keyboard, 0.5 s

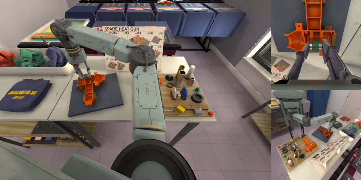R -302 424 484, 0 100 0, -96 0 -27, 35. Base. Head 20 50. Camera 536, 0 77 64, 100 0 0

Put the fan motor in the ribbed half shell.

> a1 f9 s2 x3
